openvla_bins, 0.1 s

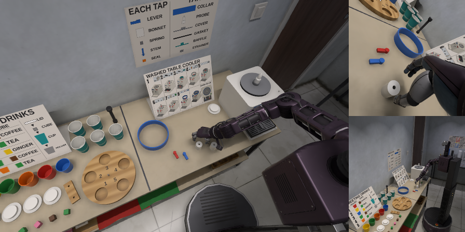R 141 134 985, -2 53 85, -93 -32 17, 52, tips 12 7 105, 20 72 105, 5 72 106, -8 34 55, -18 32 50. Base. Camera 988, 2 -53 -85

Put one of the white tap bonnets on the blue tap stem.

128 133 136 128 128 128 164 128 128 128 128 128 128 128 128 128 128 128 128 128 128 128 128 128 128
